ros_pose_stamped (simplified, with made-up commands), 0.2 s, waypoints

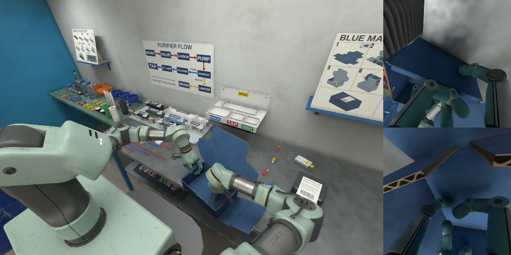R 483 -23 18, 34 16 -93, -56 83 -7, 9, tips 0 0 147, 16 9 109, -16 9 109. L 479 105 56, -1 -33 -94, 66 71 -26, 24, tips 0 34 140, -21 11 88, 3 -1 137. Base. Camera 22 -254 784, 63 50 -59, 57 -82 -8
right_pose: {position: {x: 0.4834, y: -0.0231, z: 0.0184}, orientation: {x: -0.294, y: 0.936, z: 0.023, w: 0.191}}
right_gripper: {position: 0.0089}
right_thumb: {thumb_x: 0.0000, thumb_y: 0.0001, thumb_z: 0.1468}
right_index: {index_x: 0.0162, index_y: 0.0093, index_z: 0.1087}
right_middle: {middle_x: -0.0162, middle_y: 0.0091, middle_z: 0.1086}
left_pose: {position: {x: 0.4793, y: 0.1052, z: 0.0565}, orientation: {x: 0.347, y: 0.922, z: -0.161, w: 0.053}}
left_gripper: {position: 0.0238}
left_thumb: {thumb_x: 0.0000, thumb_y: 0.0336, thumb_z: 0.1395}
left_index: {index_x: -0.0205, index_y: 0.0110, index_z: 0.0876}
left_middle: {middle_x: 0.0026, middle_y: -0.0011, middle_z: 0.1373}
base: {forward: 0.0000, left: 0.0000, turn_left: 0.000}

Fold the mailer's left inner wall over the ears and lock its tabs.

right_pose: {position: {x: 0.4794, y: -0.0246, z: 0.0032}, orientation: {x: -0.290, y: 0.940, z: 0.024, w: 0.178}}
right_gripper: {position: 0.0137}
right_thumb: {thumb_x: 0.0000, thumb_y: -0.0069, thumb_z: 0.1498}
right_index: {index_x: 0.0163, index_y: 0.0094, index_z: 0.1086}
right_middle: {middle_x: -0.0163, middle_y: 0.0091, middle_z: 0.1085}
left_pose: {position: {x: 0.4799, y: 0.1043, z: 0.0323}, orientation: {x: 0.345, y: 0.927, z: -0.136, w: 0.049}}
left_gripper: {position: 0.0294}
left_thumb: {thumb_x: 0.0000, thumb_y: 0.0336, thumb_z: 0.1394}
left_index: {index_x: -0.0159, index_y: 0.0082, index_z: 0.1016}
left_middle: {middle_x: 0.0094, middle_y: 0.0133, middle_z: 0.1267}
base: {forward: -0.0001, left: -0.0001, turn_left: 0.000}
